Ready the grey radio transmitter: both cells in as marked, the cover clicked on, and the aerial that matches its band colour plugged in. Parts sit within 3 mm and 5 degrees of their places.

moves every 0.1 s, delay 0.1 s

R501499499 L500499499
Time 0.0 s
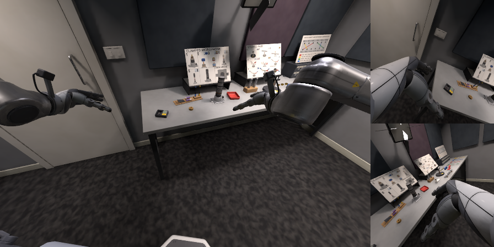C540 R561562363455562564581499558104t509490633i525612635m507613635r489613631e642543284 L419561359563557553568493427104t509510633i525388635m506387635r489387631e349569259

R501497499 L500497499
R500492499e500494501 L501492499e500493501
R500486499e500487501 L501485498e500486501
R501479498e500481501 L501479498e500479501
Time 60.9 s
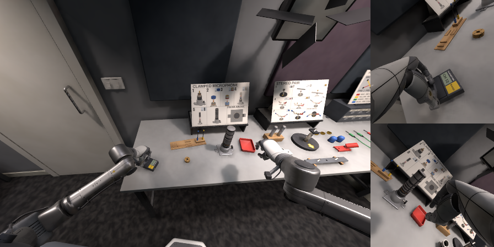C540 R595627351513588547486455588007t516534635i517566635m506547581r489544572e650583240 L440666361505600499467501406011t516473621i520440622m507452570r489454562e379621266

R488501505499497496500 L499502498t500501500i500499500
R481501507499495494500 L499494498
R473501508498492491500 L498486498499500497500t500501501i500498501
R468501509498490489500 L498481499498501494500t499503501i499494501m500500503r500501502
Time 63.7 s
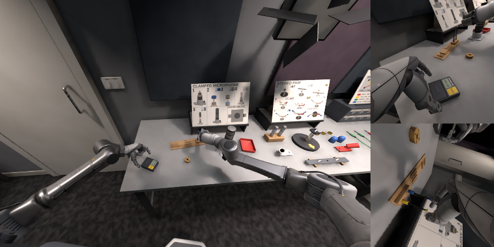C540 R534642397509534593401500510007t516534635i517566635m506547581r489544572e615604290 L438658358539591484463500407056t511498634i516400635m507453580r489456571e369610263

hold
hold
R501499499
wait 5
R501499499 L501499499
R502499499
hold
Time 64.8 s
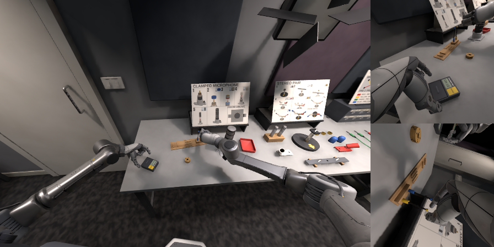C540 R534642397509534594400500510007t516534635i517566635m506547581r489544572e615604290 L438658358539591484463500407056t511498634i516400635m507453580r489456571e369610264

hold
hold
R500501498 L502501499
R499505497 L503503498
R497512496 L504509498
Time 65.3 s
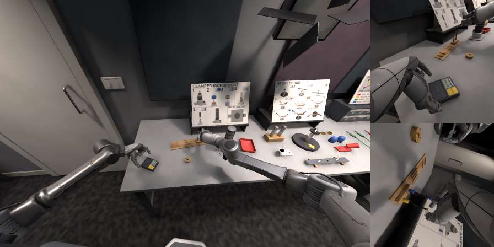C540 R534642397509534594400500510007t516534635i517566635m506547581r489544572e615605289 L439659358539591484463500407056t511498634i516400635m507453580r489456571e369610264

R496518496 L503514498
R496523499 L502517498
R496524504 L501516499
R497522509 L501512499
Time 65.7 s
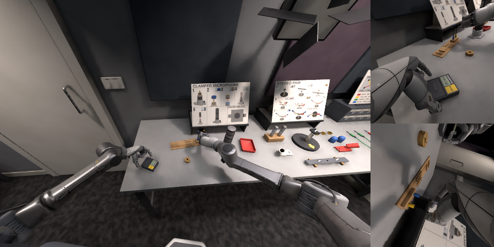C540 R533649396509534594400500510007t516534635i517566635m506547581r489544572e610612285 L440664358539591484463500407056t511498634i516400635m507453580r489456571e371612263

R499518512 L501507499
R501513513500500500500 L500502499501500500500
R501508512
R501504508
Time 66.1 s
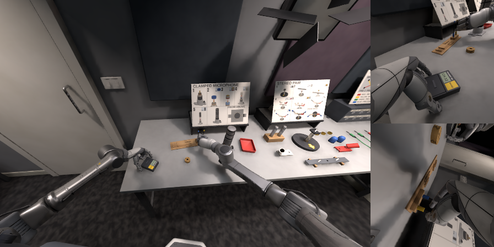C540 R532657401509534594400500510007t516534635i517566635m506547581r489544572e598623281 L440668358539591484463500407056t511498634i516400635m507453580r489456571e373614263

R501501505500500500500
hold
R501499500
hold
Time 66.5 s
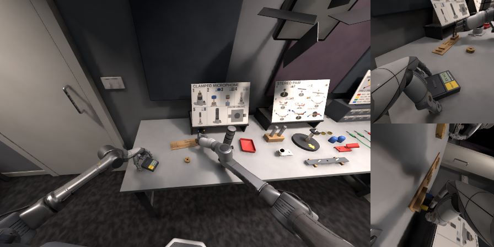C540 R532659404509534594400500509007t516534635i517566635m506547581r489544572e593625282 L440668358539591485463501407056t511498634i516400635m507453580r489456571e373614263

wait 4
Rt501505500i500498500
Rt501506500i500496500
Rt501506500i500496500
Rt501505500i501496500
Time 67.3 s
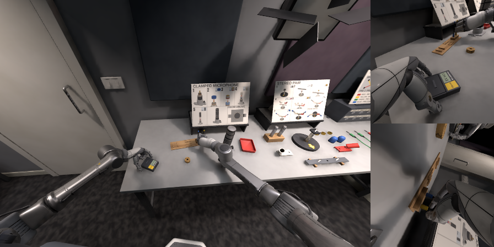C540 R532659404509534594400500509001t517538635i517564635m506547580r489544572e593625282 L440668358539591485463501407056t511498634i516400635m507453580r489456571e372614263

Rt501505500i501496500
Rt501505500i501496500
Rt500501500i500498500
Rt500505498i500496498m501500499r500500499
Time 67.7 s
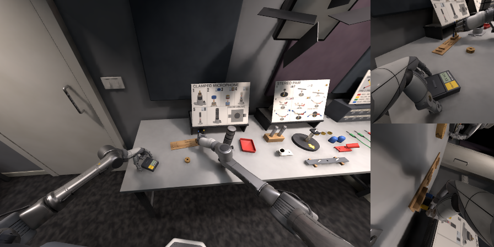C540 R532659404509534594400500509000t517542635i518561636m506547580r489544572e593625282 L440668358539591485463501407056t511498634i516400635m507453580r489456571e372614263

Rt501508497i501492497m501500496r500500497
Rt501508497r500500497
Rt500508498m500500497r500500497
Rt500508497i501492497m500500497r500500497
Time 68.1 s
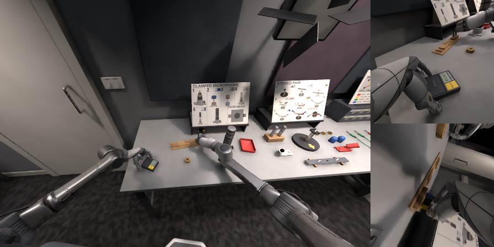C540 R532659404509534594400500509000t517543634i518560635m507547577r489544569e593625282 L440668358539591485463501407056t511498634i516400635m507453580r489456571e372614263

Rt500508497m500500497r500500497
Rt500508497m500500497r500500497
Rt500509497m500500497r500501497
R501498499t500509498m500500497r500501497 Lt500497500i500504500
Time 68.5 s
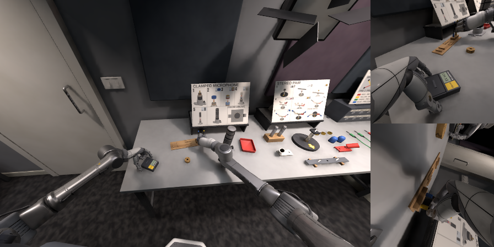C540 R532659404509534594400500509000t517543634i518559635m507547573r489544565e593625282 L440668358539591485463501407056t511498634i516400635m507453580r489456571e373614263

R501496499t500508498m500500497r500501497 Lt501493499i500506500
R501491499t500508497m500500497 Lt502491496i500506499
R500487499t500509497m500501497r500501498 L501500499t501495497i500506496
R498484498499500500500t500508497 Lt500497498i500503498
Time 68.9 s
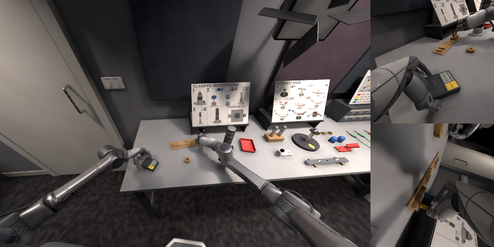C540 R532657404509534594400500509000t517544634i518559635m507548569r489545561e595624282 L440668358539591485463501407044t512490631i516407635m507453580r489456571e373614263

R498484495498502500500t500508497r500501499 Lt501488500i501512499m500500499r500500499
R497485491496505501500t500508497e530453531 Lt502474496i503525497m500500496r500500497
R496488486493508502500t500508498e526445536 Lt502467493i503533493
R495489482491511502500t500508498e517447535 L500500499t502468493m500500497r500500497
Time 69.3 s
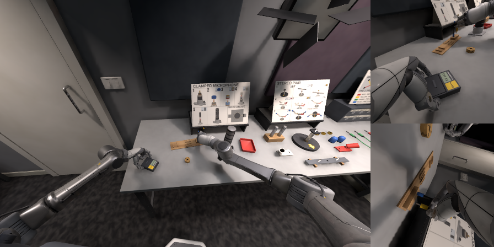C540 R531651402513538592401499514000t517544634i518559635m507549568r489546560e605611291 L440668358539591485463500407039t513487631i517411633m507453577r489456569e372614263

R494492477489514502500t500509497e507459528 Lt502467492i503534492m500500497r500500497
R491492475488515503500t500509497 Lt503466491i504536491m500500497r500500497
R487493476487515504500t500508497 Lt503465490m500500497r500500497
R485494477487515504500t500508497 Lt503464490i505538490m500500497r500499497
